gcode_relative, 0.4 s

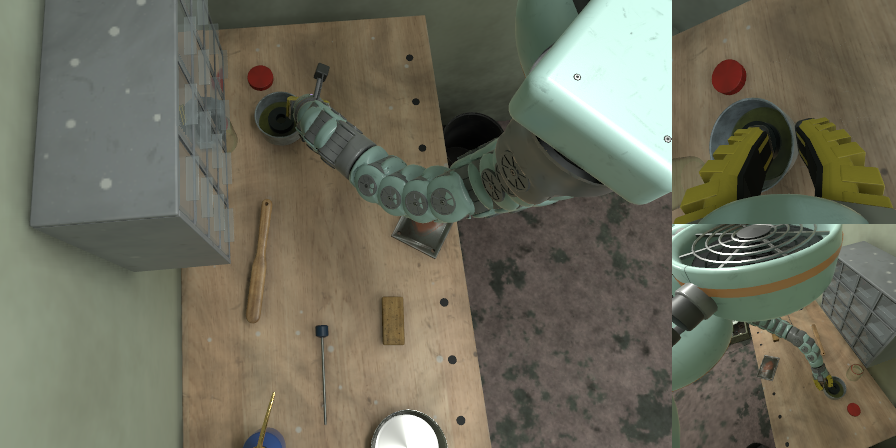R 198 -433 984, -36 -51 -78, -65 74 -18, 22. Camera 565 -49 1980, -20 -16 -97, -64 77 1

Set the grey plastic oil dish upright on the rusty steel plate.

G91 G1 X-1.1 Y-6.0 Z-35.0 A-0.2 B0.2 C0.3 S20.1
